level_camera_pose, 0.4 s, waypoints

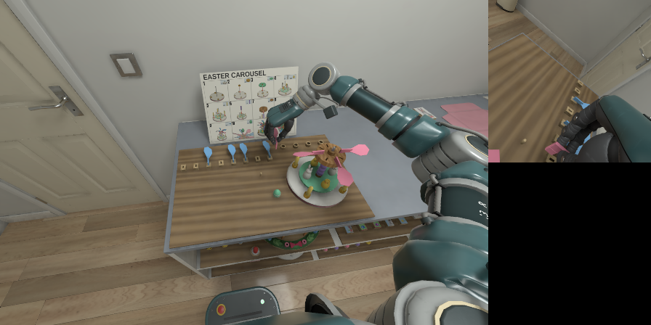R 107 432 440, -3 100 2, -99 -2 -15, 0, tips 15 38 124, 23 54 125, 6 52 126, -10 42 57, -22 41 52. Base. Camera 618, 0 79 62, 100 0 0
R527608360497600502401498485000t500500500i500500500m500500500r500500500l500500500 B500500500

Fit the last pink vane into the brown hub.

R557600358500600500401500485000t501508498i499497499m499496498 B500500499
